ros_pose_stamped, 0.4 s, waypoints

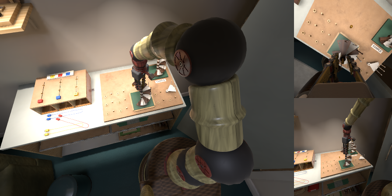R 523 125 192, 1 0 -100, 65 -76 1, 30. Camera 43 181 876, 49 -10 -86, -19 -98 0
pose: {position: {x: 0.5227, y: 0.1249, z: 0.1924}, orientation: {x: 0.937, y: 0.348, z: 0.005, w: 0.002}}
gripper: {position: 0.0302}

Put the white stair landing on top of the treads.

pose: {position: {x: 0.5244, y: 0.1129, z: 0.2422}, orientation: {x: 0.954, y: 0.301, z: 0.007, w: 0.002}}
gripper: {position: 0.0342}
